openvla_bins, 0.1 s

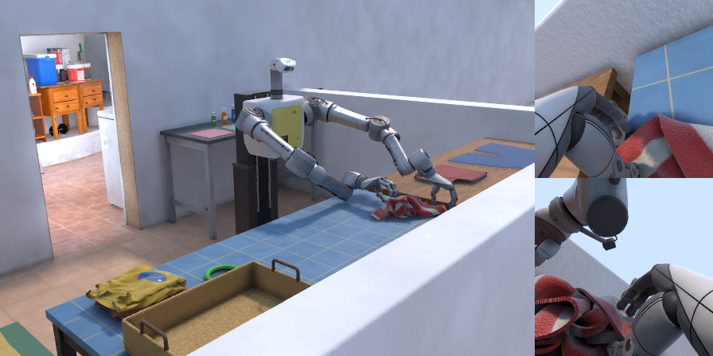R 542 88 2295, 49 75 -44, 35 -63 -69, 44, tips 14 20 134, 25 81 136, 6 80 135, -11 81 131. L 778 123 2336, 2 96 28, -97 -5 25, 42, tips 14 -22 134, 25 -80 136, 6 -79 135, -11 -80 131. Base. Camera 810, -3 -96 -28

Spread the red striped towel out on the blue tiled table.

128 128 128 128 128 128 89 129 130 128 128 126 128 128 125 128 128 126 128 128 128 128 128 128 128 82 129 125 128 128 131 128 128 130 128 128 131 128 128 128 128
